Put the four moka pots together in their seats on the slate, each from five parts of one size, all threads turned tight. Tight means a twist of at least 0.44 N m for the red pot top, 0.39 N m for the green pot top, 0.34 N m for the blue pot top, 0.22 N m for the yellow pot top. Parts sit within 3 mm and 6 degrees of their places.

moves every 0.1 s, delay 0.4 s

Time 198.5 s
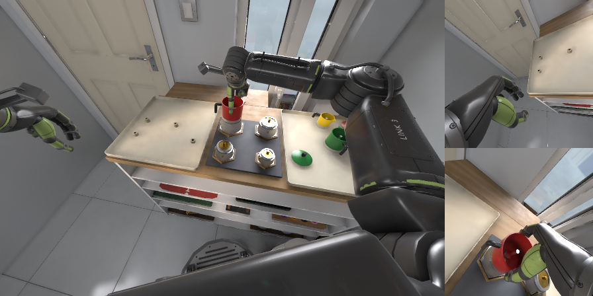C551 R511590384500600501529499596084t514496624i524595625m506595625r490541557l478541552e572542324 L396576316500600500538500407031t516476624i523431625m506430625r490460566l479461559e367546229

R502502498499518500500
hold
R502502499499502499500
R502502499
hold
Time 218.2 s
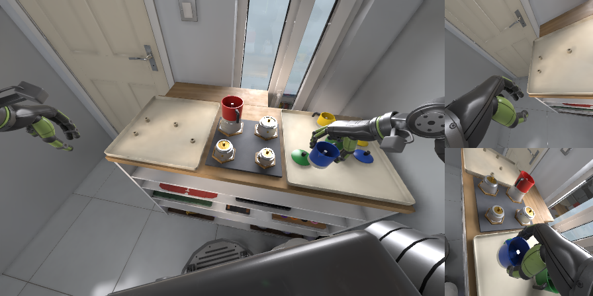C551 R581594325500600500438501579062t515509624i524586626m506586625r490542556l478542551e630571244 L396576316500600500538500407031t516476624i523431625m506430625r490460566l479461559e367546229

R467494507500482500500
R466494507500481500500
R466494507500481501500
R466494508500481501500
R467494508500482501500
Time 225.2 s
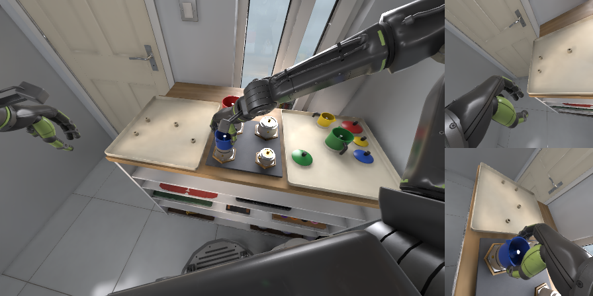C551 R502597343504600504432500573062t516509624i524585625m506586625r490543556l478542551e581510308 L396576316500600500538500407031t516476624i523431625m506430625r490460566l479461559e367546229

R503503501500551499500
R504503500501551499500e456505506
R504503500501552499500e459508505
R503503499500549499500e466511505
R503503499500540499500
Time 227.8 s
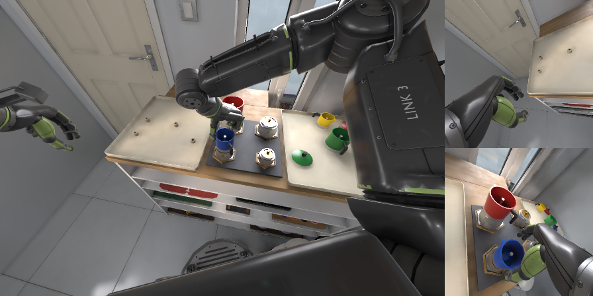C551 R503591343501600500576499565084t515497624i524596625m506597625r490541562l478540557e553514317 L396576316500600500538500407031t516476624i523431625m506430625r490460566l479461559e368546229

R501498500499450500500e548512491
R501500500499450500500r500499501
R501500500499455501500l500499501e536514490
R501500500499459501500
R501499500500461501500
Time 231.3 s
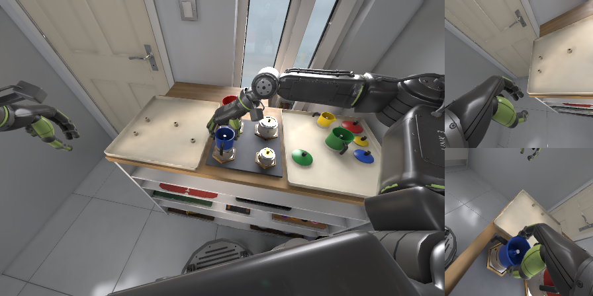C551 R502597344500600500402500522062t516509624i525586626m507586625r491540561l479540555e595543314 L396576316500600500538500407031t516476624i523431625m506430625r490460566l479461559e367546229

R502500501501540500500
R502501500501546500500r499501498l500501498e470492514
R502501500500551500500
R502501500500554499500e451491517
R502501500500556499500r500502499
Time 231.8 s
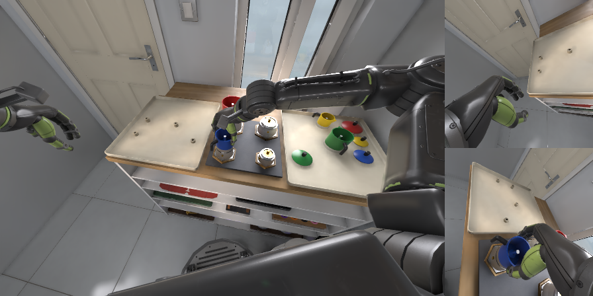C551 R502597344500600500438500578062t516508624i525585626m507586625r491541558l479541553e593535313 L396576316500600500538500407031t516476624i523431625m506430625r490460566l479461559e367546229

R502501499501556499500
R503501499500555499500e448492507
R503502498500555499500e446475498
R503501498500551499500t503520499i498492499m499493499e453478495
R502501498500540499500
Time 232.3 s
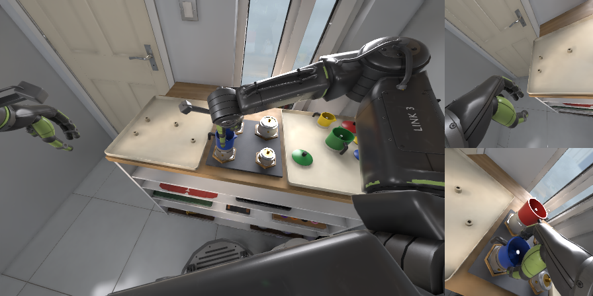C551 R502597344499600500528500596062t515507624i524584626m507585625r490542556l478542551e573531321 L396576316500600500538500407031t516476624i523431625m506430625r490460566l479461559e368546229

R502501499499527499500
R503500499499513499500
hold
R502501498
hold
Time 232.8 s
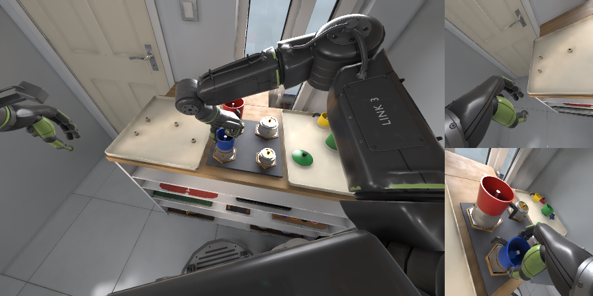C551 R503598344500600501591500541062t515507624i524584625m506585625r490543556l478542551e551525321 L396576316500600500538500407031t516476624i523431625m506430625r490460566l479461559e368546229

Rt502513500i500495500m500496500
Rt500503500i500499500m500499500
R502500499499499500500t500498500i500502500m500502500
Rt500497500i500504500m500504500
R501499498t500495500i500508500m500508500r500499501l500500501
R501498498t500491500i500511500m500510500r500498504l500498504
R500494498500499500500t500493500l500499503
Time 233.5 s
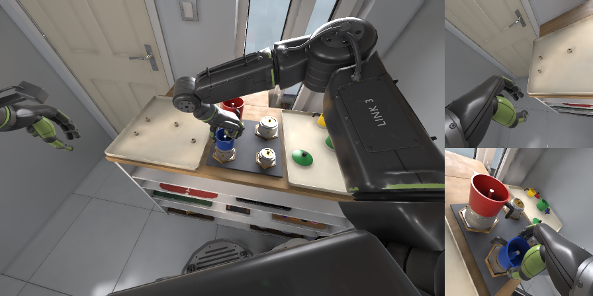C551 R503598344500600501594500535064t515505624i524584625m506584625r490543556l478542551e549526322 L396576316500600500538500407031t516476624i523431625m506430625r490460566l479461559e368546229

R500484498500495500500t500497500r500499507l501498505
R501478497500491500500t500501500r500499505l500500503
R501483498500486500500m501501500r500500504l500500503e506485494
R501491499500481500500r500500502l500500502e506481492
R501497499500473500500r500500502e511483492
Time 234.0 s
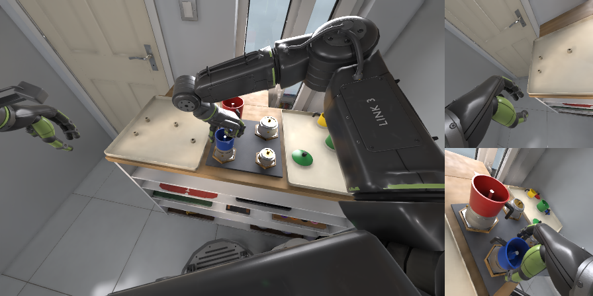C551 R503596343500600500593500537085t515495624i524596625m506595625r490541559l478540554e549525321 L396576316500600500538500407031t516476624i523431625m506430625r490460566l479461559e368546229

R502499500500464500500
R502499500499456500500l501500501
R502499500499450500500r500500501
R501499500500448500500
R500499499500448501500l500499501
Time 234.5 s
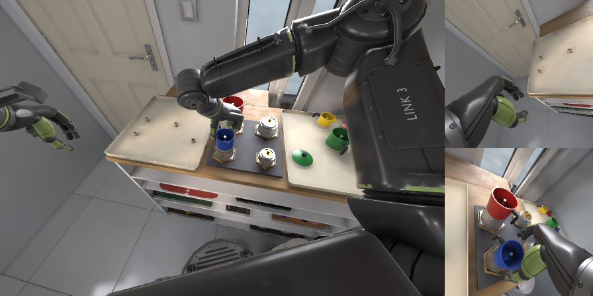C551 R502590343500600501573499569084t515497624i524596625m507596625r490541565l478540558e554516318 L396576316500600500538500407031t516476624i523431625m506430625r490460566l479461559e368546229

R500499499499447501500e550514489
R501499500499449500500
R501499500500454500500
R501499500499458501500e526513491
R501499500499460501500
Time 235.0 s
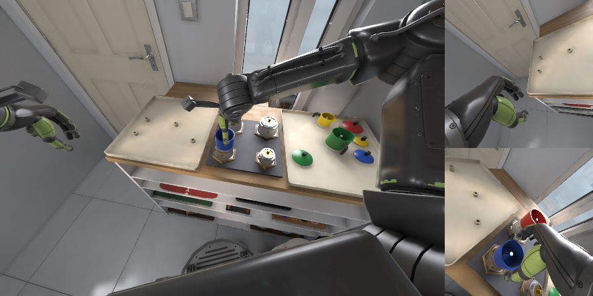C551 R502590343501600500487500599084t515497624i524596625m507596625r490540566l479539559e576519315 L396576316500600500538500407031t516476624i523431625m506430625r490460566l479461559e367546229

R501499500500463501500
R500500499500464501500e508523503
R500499499499462500500e503536509
R501499499499459500500e497546513
R502500499500458501500
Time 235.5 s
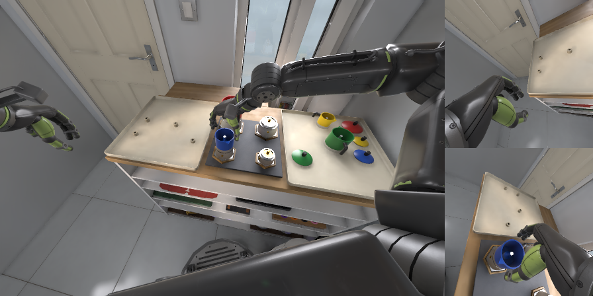C551 R502590343501600500419500558084t515497624i524596625m507596625r490540566l479539560e593526310 L396576316500600500538500407031t516476624i523431625m506430625r490460566l479461559e367546229

R501500499500460501500
R500501498500464501500
R499510498500472501500
R500519498501482500500
R501516499501491500500
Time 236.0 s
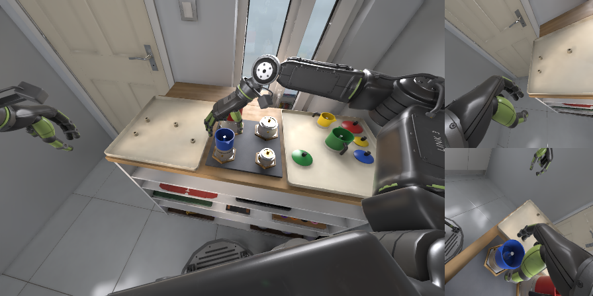C551 R502591343500600500401500490084t515497624i524596625m507596625r490540566l479539560e593544315 L396576316500600500538500407031t516476624i523431625m506430625r490460566l479461559e367546228

R502508500500496500500
R501502499
R501500499
hold
hold
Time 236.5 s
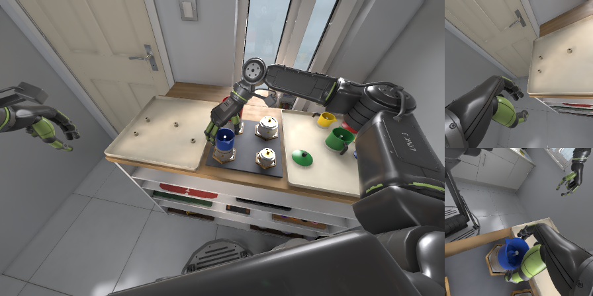C551 R502597343500600500411500454084t515497624i524596625m507596625r490540566l479539560e586551319 L396576316500600500538500407031t516476624i523431625m506430625r490460566l479461559e367546228

R501499500500501500500t500508500i500493500m500493500
R501498500500502500500t500513500i500488500m500488500
Rt500512500i500488500m500488500
R501499499501503500500t500512500i500488500m500488500
R501500499501510500500t500504500i500501500m500501499
R502500499500520500500t501511500i499499500m499499499r500500497l500501498
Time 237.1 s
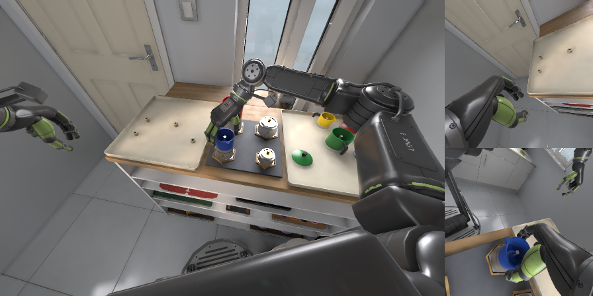C551 R502598343500600500411500454077t515501624i524592625m507593625r490540566l479539560e585551319 L396576316500600500538500407031t516476624i523431625m506430625r490460566l479461559e367546228

R502501500500532500500t502518499i499496500m499496499l501500497
R501501500500541499500i499493500m499493499r500500497l501501497e522483487
R501501499501542500500t502518499i499489500m500490499r500500497l501501497
R501501500501541500500r500500497e511480491
R501500500500539500500r500500497l500500498
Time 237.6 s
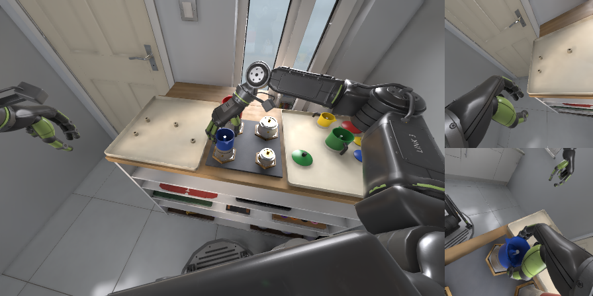C551 R502598343500600500403500475064t514507624i524586625m506587625r490541565l478539559e589551318 L396576316500600500538500407031t516476624i523431625m506430625r490460566l479461559e367546228

R501501500500538500500t501519498r500500497l500500498e498480498
R502501500500538500500
R502500500500539500500r500501497l500501498
R502501500500543499500
R502501500501548499500
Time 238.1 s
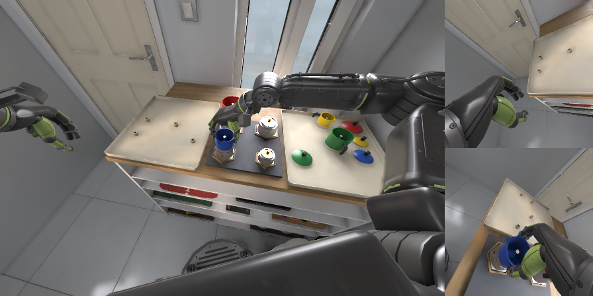C551 R502598344500600500412500547063t515508624i524585626m506585625r490540560l479540555e596541313 L396576316500600500538500407031t516476624i523431625m506430625r490460566l479461559e367546229

R502501500501551499500r499501499l500501499e458492518
R502501500500552499500
R502501500500552499500e450495515
R502501500500552499500t502520499i499491499r500501499l500500499
R502501499500552499500e450488506
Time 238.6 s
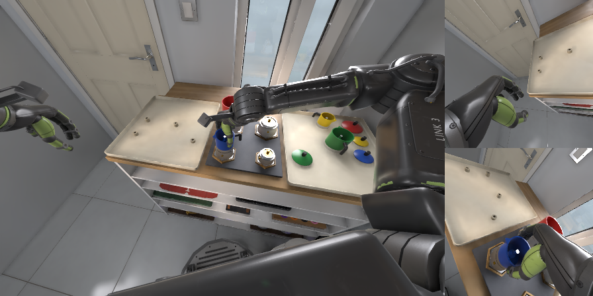C551 R502598343500600500472500596062t515508624i524585626m506585625r491541557l479541552e587536317 L396576316500600500538500407031t516476624i523431625m506430625r490460566l479461559e367546229

R502502498500552499500e448472498
R503502498500553498500e450470493
R502501499500550499500e461489496
R502501499500540499500
R502501498499527499500
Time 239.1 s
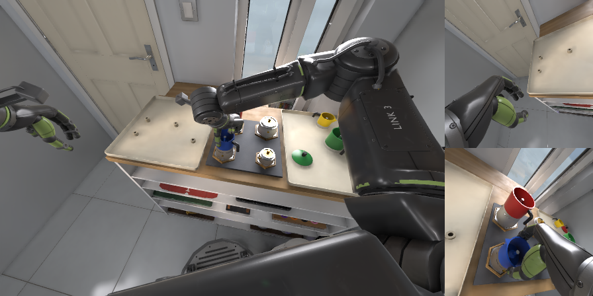C551 R502598344499600500562500579062t514507624i524584625m506585625r490543556l478542551e563532323 L396576316500600500538500407031t516476624i523431625m506430625r490460566l479461559e367546229

R502501498499514499500t505520499i499492500m500493499
hold
hold
R502501499499500500500t503514500i499495500m500495500
R502501499499499500500t500504500i500498500m500499500
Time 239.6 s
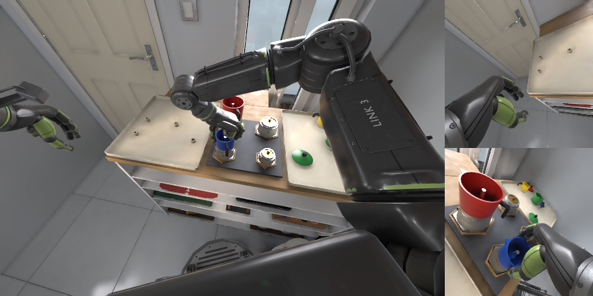C551 R503598344500600501598500519062t514507624i524584625m506584625r490543556l478542551e547526322 L397576316500600500538500407031t516476624i523431625m506430625r490460566l479461559e368546229

Rt499499500i500501500m500501500
R502500499t499497500i500503500m500504500
R501499498t499496500i500507500m500506500
R501495498499499500500t500491500i500511500m500511500r500498503l500499501
R500486498500496500500t500492500r500498506l501498505e499489496
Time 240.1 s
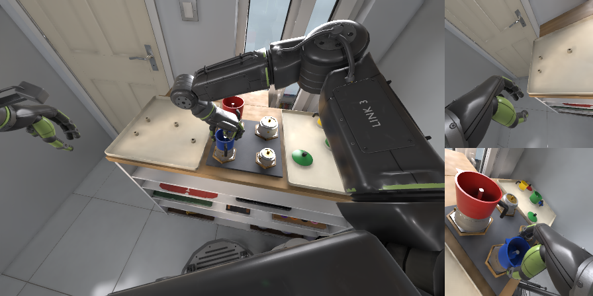C551 R503598344500600501598500519064t515505624i524584625m506585625r490543556l478542551e547526322 L396576316500600500538500407031t516476624i523431625m506430625r490460566l479461559e368546229

R500478498500492500500t501496500m500505500r500499505e500479492
R500482498500487500500t501501500r500500503l501498504e501478491
R501490498500482500500r500500502l500499504e504484493
R502496499499474500500r500500502l500500504e511490496
R502498500499466500500r500500502e519492497
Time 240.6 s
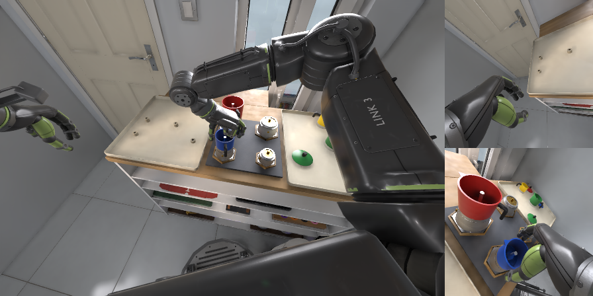C551 R502595343500600501597500523085t514495624i524596626m506596625r490541560l478540554e547524321 L396576316500600500538500407031t516476624i523431625m506430625r490460566l479461559e368546229

R502499501500458500500r500500502
R501499500500452501500r500500502
R501499499500449501500
R501499499500449500500r500499501
R501499500500449500500
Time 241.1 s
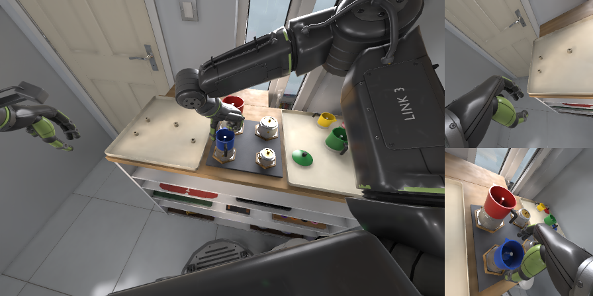C551 R503591343501600500575500566084t515497624i524596626m506596625r490541564l478539559e552516317 L396576316500600500538500407031t516476624i523431625m506430625r490460566l479461559e368546229

R501499500499450500500
R501500499499451500500e544514488
R501500499499452501500
R501499500499457501500
R501499500499462501500e519511494
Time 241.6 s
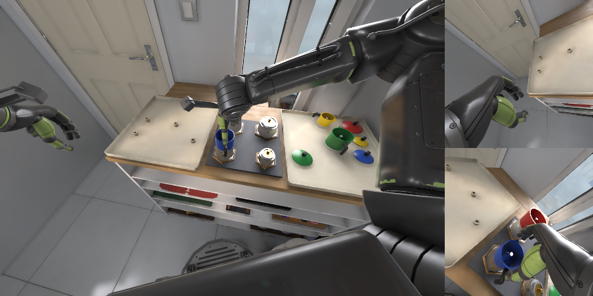C551 R502591343501600500490500599084t515497624i524596626m506596625r490540566l478539559e575518315 L396576316500600500538500407031t516476624i523431625m506430625r490460566l479461559e367546229

R501500500499464500500
R501500500500464500500e509520502
R500499499500464501500e506534507
R501499499500463501500e501543511
R501499499500458500500e490543515
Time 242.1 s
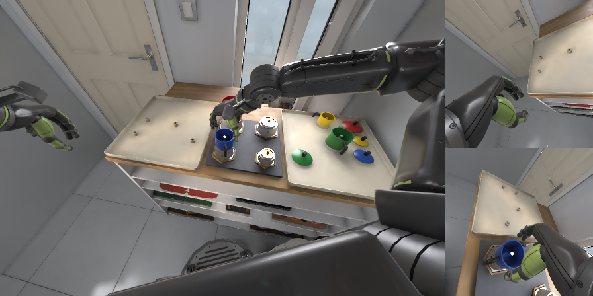C551 R502591343501600500421501561084t515497624i524596626m506596625r490540566l478539559e593525310 L396576316500600500538500407031t516476624i523431625m506430625r490460566l479461559e367546229

R501499499500453500500
R500499498499454501500
R499499498500460501500
R500509498500470501500
R501519499500481500500e484508507
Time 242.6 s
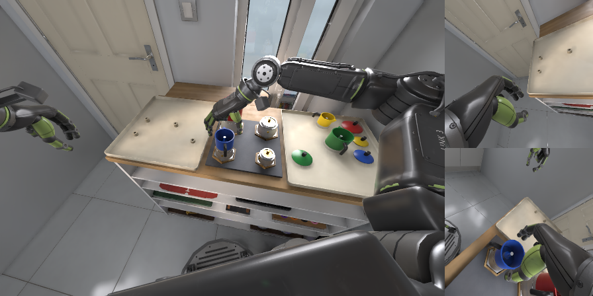C551 R502591343501600500400501494084t515497624i524596625m506596625r490540566l478539559e594543314 L396576316500600500538500407031t516476624i523431625m506430625r490460566l479461559e367546229

R502518499500490500500
R502509500501495500500
R501503500
R501500499
hold
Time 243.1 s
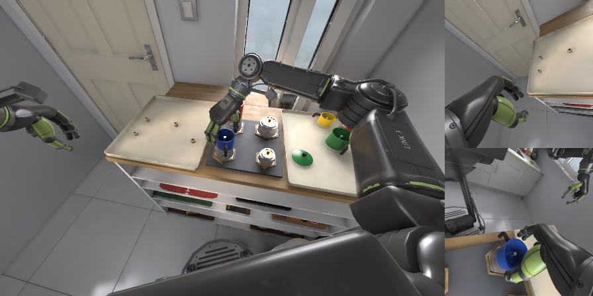C551 R502596343500600500419500442084t515497624i524596625m506596625r490540566l478539559e582550321 L396576316500600500538500407031t516476624i523431625m506430625r490460566l479461559e367546228

hold
R501499500500501500500t500505500i500496500m500495500
R502499500500502500500t500513500i500488500m500488500
Rm500488500
R501499499500503500500t500512500i500489500m500488500
R501499499500511500500t500504500i499500500m500499500
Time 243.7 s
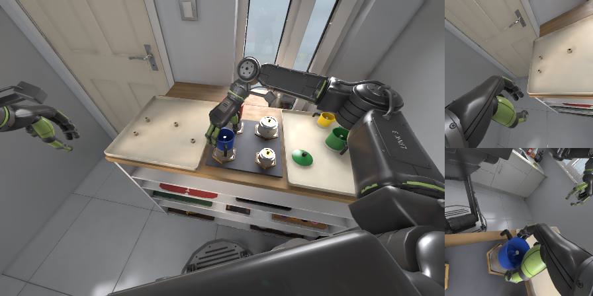C551 R502598343500600500420501439084t515497624i524596625m506596625r490540566l478539559e581551321 L396576316500600500538500407031t516476624i523431625m506430625r490460566l479461559e367546228

R501500499500521500500t501516499i499495500m500495499r500501498l500500498
R502501500501534500500t502527497i499490500m500490498r500500497l501500497
R502502500501544500500t502530496i499487499m500487497r500500497e529490485
R501502500500544500500t502531495i499484498m499484497r500500497l501501497e523480486
R501502500500541500500r500500497
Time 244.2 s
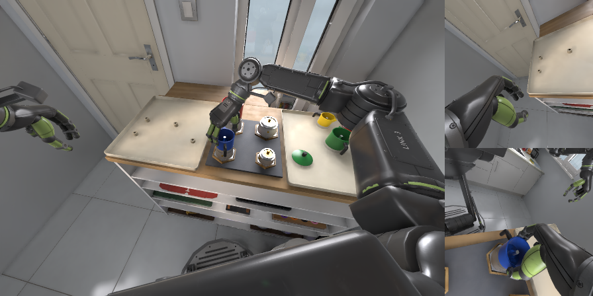C551 R502598343501600500415501447064t515506624i524585626m506585626r490540566l478539559e583551320 L396576316500600500538500407031t516476624i523431625m506430625r490460566l479461559e367546228

R501502500500539500500r500500497l500500498
R502502501501538500500i498485499r500500497l500500498
R502502501501537499500e500497500
R502502501500539499500t503531495r500501498l500501498
R502502501500542500500
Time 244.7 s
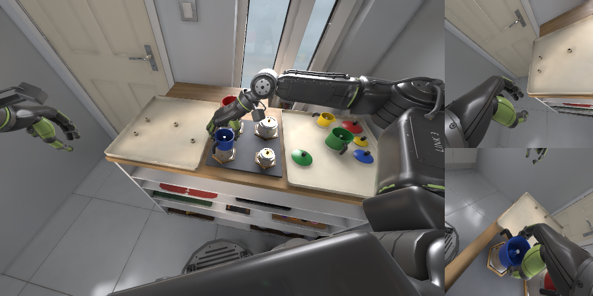C551 R502598344500600500401500516061t515509624i524585625m506585625r490540561l479540555e595544314 L396576316500600500538500407031t516476624i523431625m506430625r490460566l479461559e367546229

R502502501501544500500
R502502501501547499500r499501498l500501498
R502502501501551499500e458496519
R502503501501552499500
R503503500501553499500t501531495r500502499e451499516
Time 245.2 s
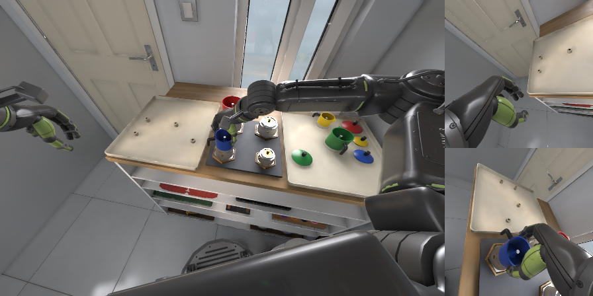C551 R502598343500600499435500576061t516508624i524585625m506585625r490541558l479541553e594541315 L396576316500600500538500407031t516476624i523431625m506430625r490460566l479461559e367546229

R503503500500552499500e451492511
R503503499500550498500e449476504
R503503499500545498500e453471499
R503503499500540498500e461475496
R503503498500533498500e470484496
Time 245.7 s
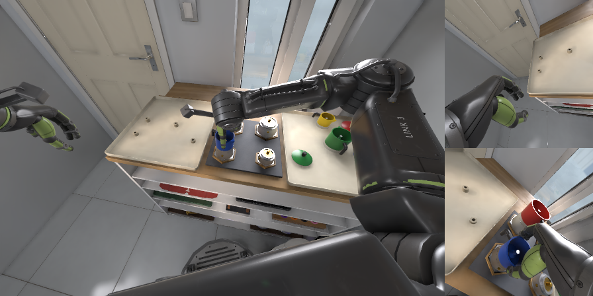C551 R502599344499600500521500598061t516508624i524584625m506584625r490542556l478542551e573539323 L396576316500600500538500407031t516476624i523431625m506430625r490460566l479461559e367546229

R504503498500526499500t509532495i498487499
R504503497499520499500t513531496
R504503496499515499500t517531496
R504502496499509499500t518532496m498483497
R502502499
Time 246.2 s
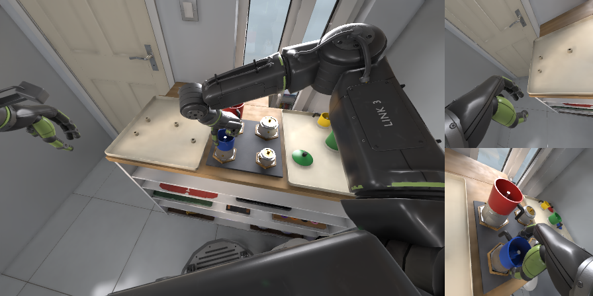C551 R502599344499600501583500556061t507509624i525584625m507585625r490543555l478542551e553527322 L396576316500600500538500407031t516476624i523431625m506430625r490460566l479461559e368546229

Rt517532495i496486499m499487498
hold
R501502500500503499500
R502502500500506499500t518532495
R502502500499509499500
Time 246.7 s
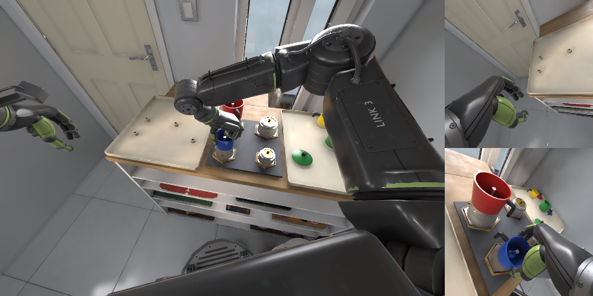C551 R502599343499600501592501539060t509508624i525584625m506583625r490543555l478542551e550528323 L396576316500600500538500407031t516476624i523431625m506430625r490460566l479461559e367546229

R501502501499509499500t520532494e491501500
R501502501500508499500
Re494498499
Rt521532494i496485498m499487497
hold
